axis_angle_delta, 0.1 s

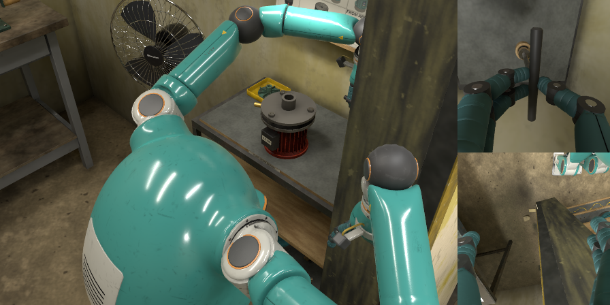R 182 -344 301, 0 0 -100, 0 100 0, 126, tips 0 -75 146, 12 74 147, -12 74 147. L 602 89 219, 16 4 -99, 97 20 16, 6, tips 0 12 145, 12 -11 146, -12 -11 146. Base. Camera -272 -660 1024, 38 64 -66, 85 -53 -3

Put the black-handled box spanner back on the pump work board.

left position: 0.1 -0.2 -0.9; rotation: -0.03 -0.95 0.32 0.1; gripper: 0.0; thumb: 0.0 -1.5 -0.7; index: 0.0 1.2 -0.5; middle: 0.0 1.2 -0.5
base: 0.0 0.0 0.0
